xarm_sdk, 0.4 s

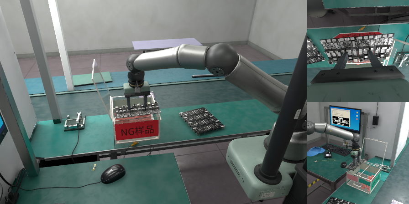R 360 557 178, 10 0 -99, -5 100 0, 64. Camera -549 634 754, 84 -14 -52, -17 -99 0
arm.set_servo_cartesian([360.4, 556.8, 177.9, -179.8, 5.9, -177.2])
arm.set_gripper_position(492)

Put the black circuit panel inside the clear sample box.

arm.set_servo_cartesian([394.2, 563.4, 166.0, -180.1, 6.1, -179.1])
arm.set_gripper_position(414)
